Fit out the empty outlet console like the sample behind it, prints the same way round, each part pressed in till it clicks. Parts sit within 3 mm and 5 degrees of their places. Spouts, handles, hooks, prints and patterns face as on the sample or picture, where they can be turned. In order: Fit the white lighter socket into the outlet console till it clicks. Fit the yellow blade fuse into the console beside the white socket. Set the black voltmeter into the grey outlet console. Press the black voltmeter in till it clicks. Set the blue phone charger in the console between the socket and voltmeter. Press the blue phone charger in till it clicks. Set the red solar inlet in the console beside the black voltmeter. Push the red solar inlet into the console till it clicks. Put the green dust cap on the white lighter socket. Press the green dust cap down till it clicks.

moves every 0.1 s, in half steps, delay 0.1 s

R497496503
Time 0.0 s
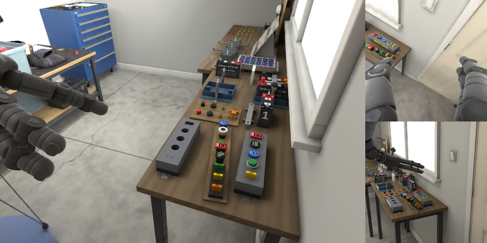C534 R463542311586550491507471404152t500408677i515590678m485590678e361452224

B502500504
B505502514
B510504527
B516505539
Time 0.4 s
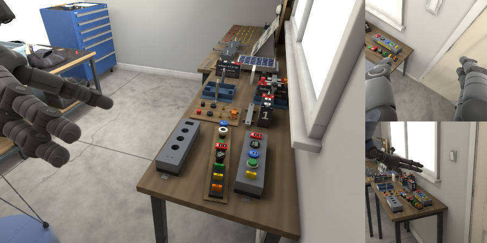C534 R466542317586550494510472405152t500408677i515590678m485590678e365452226

B521506551
B524508561
B526509569
B528510572
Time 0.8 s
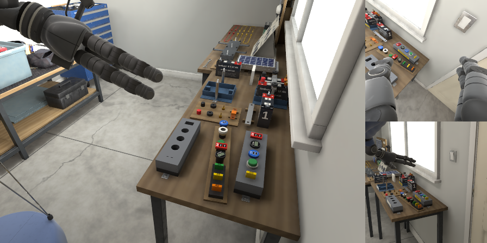C534 R480542351586550506523472407152t500408677i515590678m485590678e394451249

B529510573
B529510573
B527510569
R495496497 B524509563
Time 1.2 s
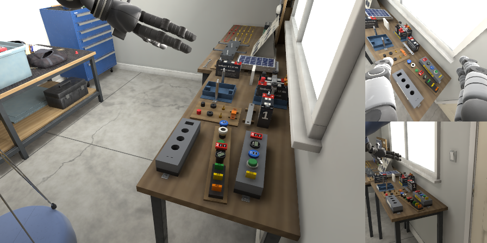C534 R490542408583550524543471414152t500408677i515590678m485590678e429451289

B520507552
B516505542
B512504530
R496498499 B507502516
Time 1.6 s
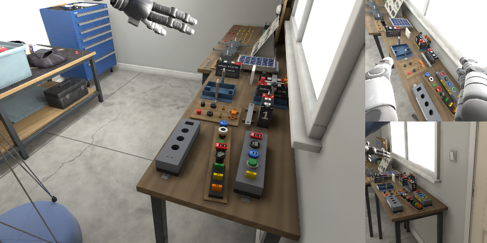C534 R490542451578550538556471422152t500408677i515590678m485590678e449452323

hold
hold
hold
hold
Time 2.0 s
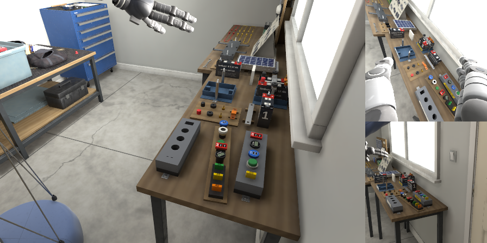C534 R489542458577550540558471424152t500408677i515590678m485590678e452452329

hold
hold
hold
hold
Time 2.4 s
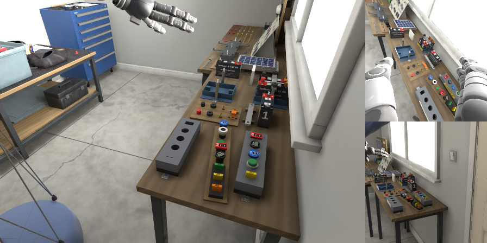C534 R489542458577550540558471424152t500408677i515590678m485590678e452452329

R505508495497500505500t500504500i500496500m500496500
R517520490493502511500t500512500i500488500m500488500
R529532482492502517500
R538544478491502522500t500510499i500489499m500489499
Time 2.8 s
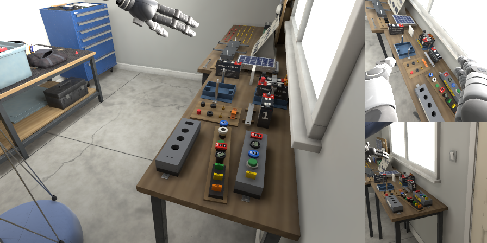C534 R492545456574556538559472425144t500416677i515582679m485582679e453454327

R549558472487504528500t500508499i500490499m500490499
R557564468484504533500t500507500i500489500m500489500
R559568466482504535500t500506500i500488500m500488500
R561570467484504535500t500506500i500487500m500487500e518538500
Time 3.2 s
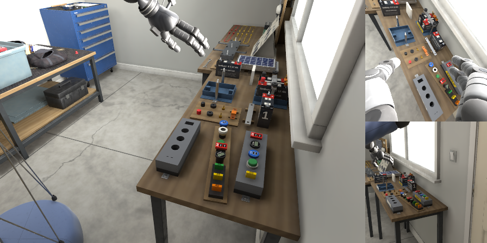C534 R504560450560574529563478426121t500426677i515569678m485569678e455464322

R563570465484504535500t500507500i500488500m500488500e520530511
R561570465484504535500t500508500i500488500m500488500e522516530
R561572467484504535500t500508500i500488500m500488500
R559572468484504535500t500509500i500488500m500488500
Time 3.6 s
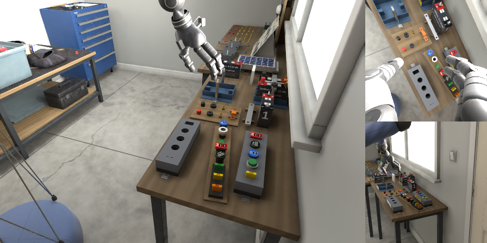C534 R518577442538591517566486426098t500434677i515555678m485555678e459469325

R557574468486504536500t500509500i500488500m500488500
R556578470486504536500t500510500i500488500m500488500e528486599
R552582471486504532500t500510500i500488500m500488500e530488612
R547578476488502524500t500510500i500488500m500488500e527496613
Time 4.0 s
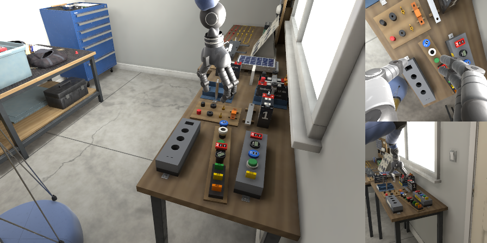C534 R531595435511599505566496425073t500445677i515541678m485541678e465467342

R536568478492502515500t500512500i500495500m500495500e524512584
R527558482496502507500t500512500i500495500m500495500
R516542485t500512500
R509528490500500500500t500503500i500499500m500499500
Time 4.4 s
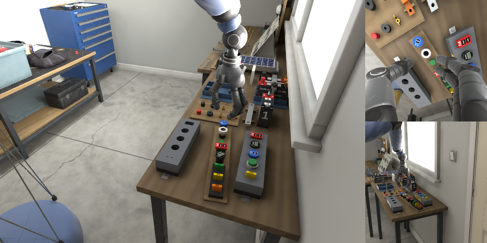C534 R538611431500600499565500424051t500459677i515532678m485532678e470468360

R503512497t500509498i500491498m500491498
Rt500504500i500499500m500499500
Rt500510498i500493499m500493499
Rt500521494i500486496m500486496
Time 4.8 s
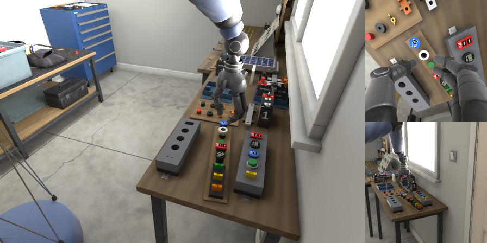C534 R540614430500600499566500425038t500467676i515527677m485527677e471470362

Rt500500501i500503501m500503501
hold
R496494499
R494492501
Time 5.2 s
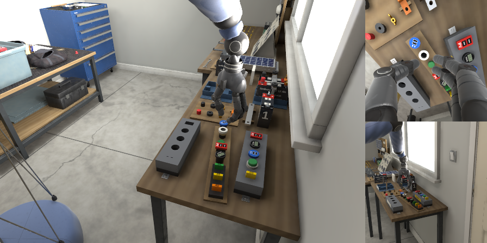C534 R540614430500600500566500424035t500471676i515528678m485528678e471470362

Ri500502500m500502500
hold
hold
R496508501
R495522505
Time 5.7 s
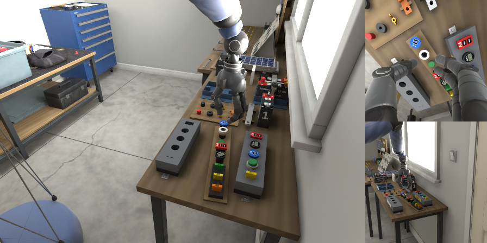C534 R539613430500600500566500424040t500468677i515530678m485530678e471470362

R492538508
R492548508
R495550505
R496544501502500499500t500503500i500497500m500497500e515540508
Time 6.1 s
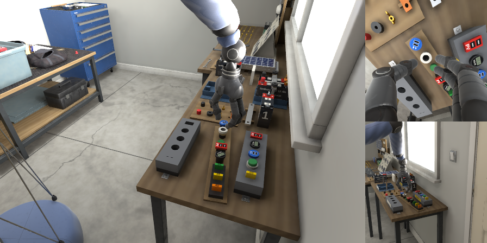C534 R538622432500600499566500424040t500468677i515531678m485531678e473473365

R496532499t500508498i500494499m500494499
R497518497t500503500i500497500m500497500
R498506501t500509497i500493498m500493498
Rt500498500i500501500m500501500
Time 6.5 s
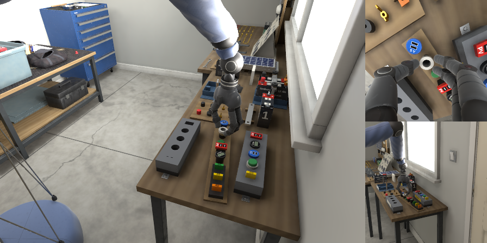C534 R538630432500600500566500425031t500473676i515527678m485527678e474478365

hold
Rt500496501i500502501m500503501
hold
R496496499t500503501i500497501m500497501
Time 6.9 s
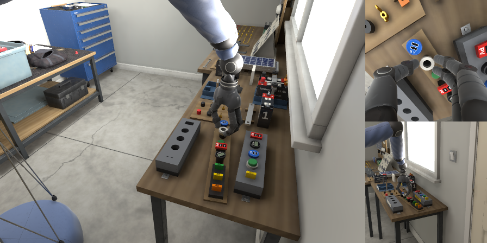C534 R538630432500600500566500425034t500471676i515527678m485527678e474479366

Ri500495500m500495500
Rt500505500i500494500
Rt500502500i500498500m500494500
Rt500500499m500495500
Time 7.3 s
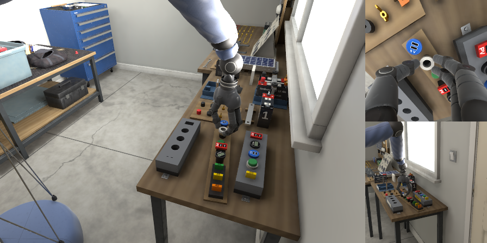C534 R538630432500600500566500425028t500474677i515525679m485524678e474479365

Rt500502499i500497499m500499500
Rt500508498i500493498m500497498
Rt500514496i500490497m500494497
R498494500t500512496m500493497
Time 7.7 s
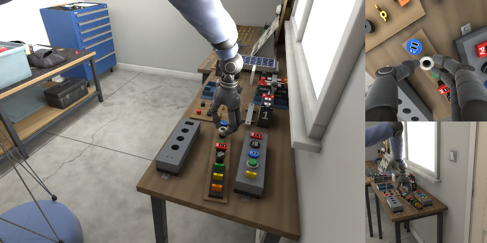C534 R538630432500600500566500425026t500475677i515524679m485522678e474479365

R498480500i500490497m500492498
R496462499i500489497
R492438498t500511496
R483424492m500492497
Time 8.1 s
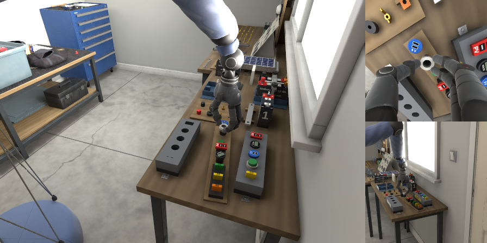C534 R538625432500600500566500424025t500476676i515524679m485522678e474476364

R460436476t500512496i500488496m500491497e484476455
R435458460t500514496i500487496m500490497e483490432
R421480449t500514495m500490496e483500424
R418492446e482506426
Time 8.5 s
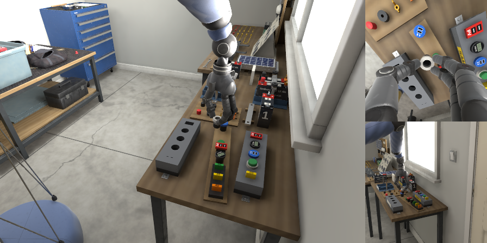C534 R528614426501600501566500424024t500476676i515524679m485521678e469470352

R418498448e482512426
R415498450e480518426
R417498450499500504500e480522428
R421498451
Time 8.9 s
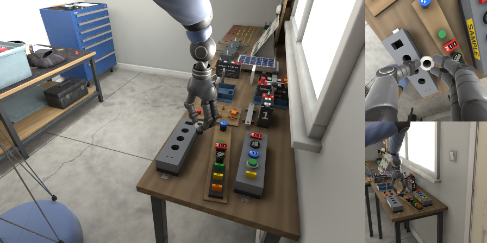C534 R511613415501600501566500424024t500476676i515524679m485521677e464471333

R424498454e476508443
R426500456e471466473
R441504464e477444503
R459510474e488466507
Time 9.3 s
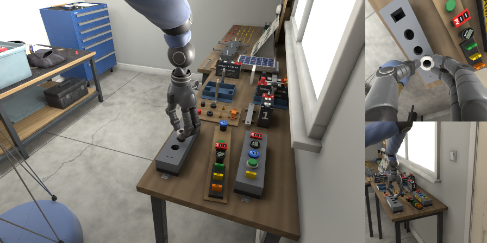C534 R495614404500600501565501424024t500476676i515524679m485521677e457470320

R478510487
R491504494
hold
hold
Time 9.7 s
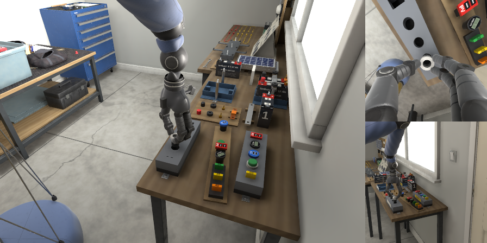C534 R492616402499600500565501424024t500476676i515524679m485521677e455465320

hold
hold
hold
hold
R498496501
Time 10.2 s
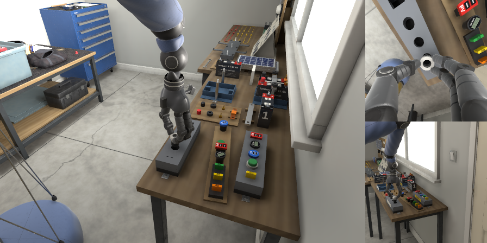C534 R492616402499600500565501424024t500476676i515524679m485521677e455465320

hold
hold
R495504497499500494500
R493512496500500490500
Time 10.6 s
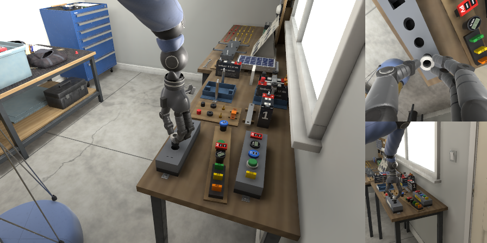C534 R492616402500600500565500424024t500476676i515524679m485521677e455465321

R495518497502500492500
R496524499
R498528500
R498526501
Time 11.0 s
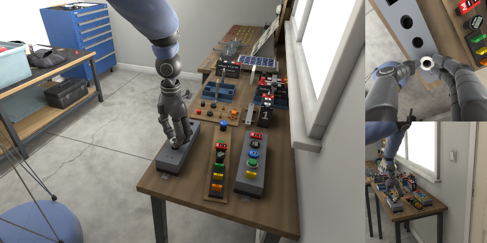C534 R491620401504600501565498424024t500476676i515524679m485521677e456468320

R496514501
hold
hold
Rt500511497i500490497m500493498
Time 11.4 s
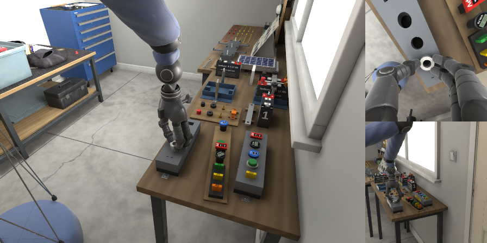C534 R491624402504600501565498424024t500476676i515524679m485521677e457471320

R498494500t500504499i500496499m500498499
Rt500499500i500501500m500501500
R498492501t500498500i500502500m500502500
R492482506500500502500t500497500i500503500m500503500
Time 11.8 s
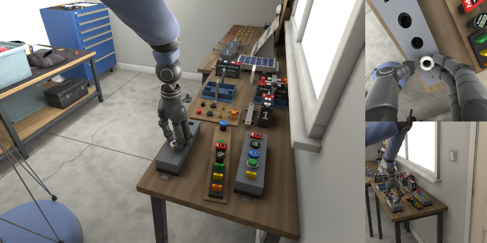C534 R491624402504600501565498424027t500474677i515525679m485523678e457470320

R487472513499500504500t500497500i500504500m500504500
R480482522499500504500
R478500526497498503500
R484512517497500503500m500502500
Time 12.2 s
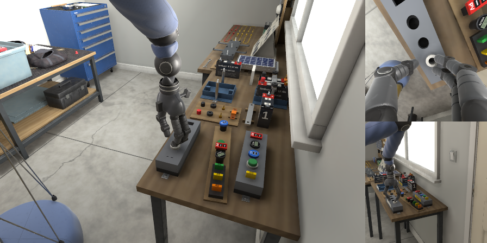C534 R488621405502600500566499425034t500471677i515529679m485526678e457468322

R493516504500500502500i500500499
R496516499
R494522499t500499500
R494528499i500500501m500502501
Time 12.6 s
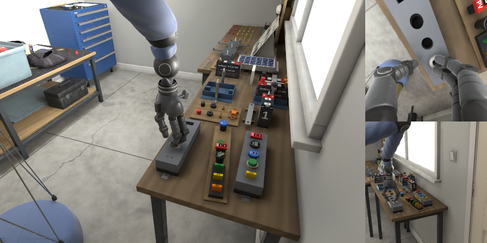C534 R487623406502600499566498425035t500471677i515529677m485527677e460469326

R494534499i500500502m500503502
Rm500503503
Ri500500504m500504504
hold
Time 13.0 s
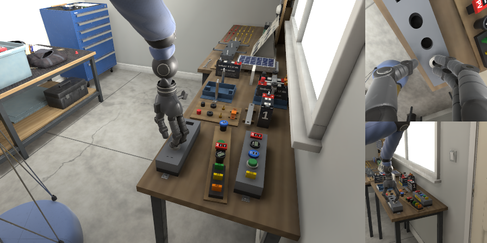C534 R487624406503600497566496425035t500470677i515529676m485526675e461469328

Rm500505505
R494528501
R494508501i500501505m500506505
R499488498506502508500t500505500i500499503m500501504
R519474480507508506500t500511500i500489501m500496501
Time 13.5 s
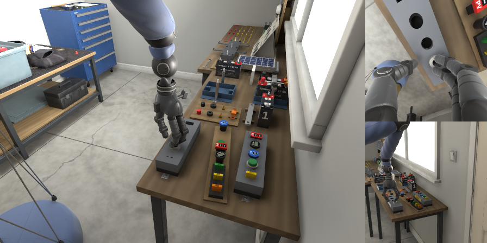C534 R487623406503600497566496425035t500470677i515529678m485527678e460468328

R542468459505518503500t500506499i500490498m500490498
R558472444502532500500t500506500i500491498m500490498
R565488439500542500500t500503499m500494498
R572498439500548500500t500507498i500494498m500494498
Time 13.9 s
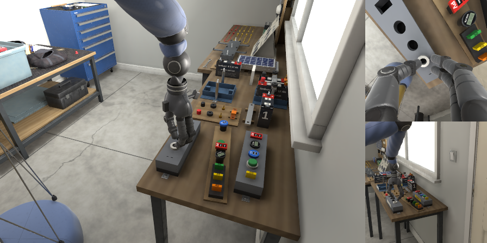C534 R496618399501600500554499416020t500478676i515519678m485521678e456468319

R575500435500550500500t500502499i500498499m500498499
R572500437498548500500t500506498i500495498m500495499
R570500436498548500500t500500501i500499500m500500501
R567502440499546498500t500505498i500496499m500496499
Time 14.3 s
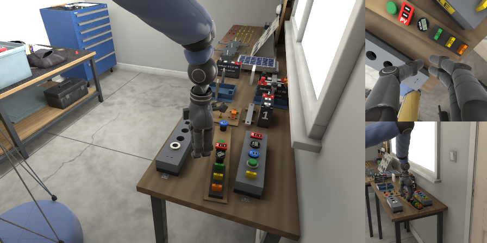C534 R511619387500600500524500403011t500483675i515515677m485517677e455473313

R560510444499544498500t500497502i500503502m500502501
R542522462499536498500m500502501
R518528484499524498500t500496502
R503520495498512500500i500502500
